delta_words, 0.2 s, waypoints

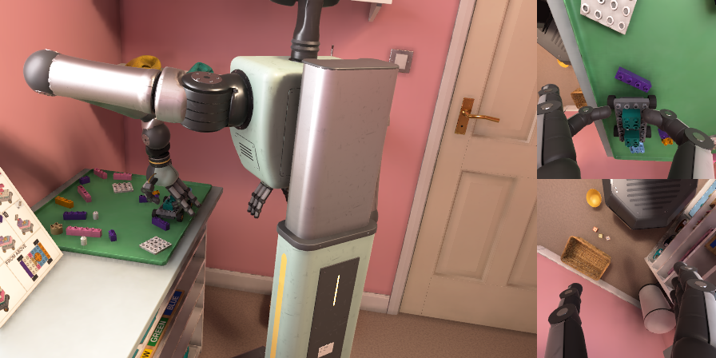R 76 708 1414, 0 100 0, -85 0 -52, 126, tips 0 -75 145, 23 74 147, 0 74 147, -23 74 147. L -252 647 1249, 9 98 15, -96 5 27, 39, tips 0 30 128, 23 -94 136, 0 -27 130, -23 -94 136. Base. Camera 716, 3 39 92, 100 -9 0

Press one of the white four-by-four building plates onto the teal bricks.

R right 0 tipaway 0 L left 2 near 34 tipnear 5 cw 5 tipleft 2 open 14t500507505i500495495m500492504r500495495 B500500500
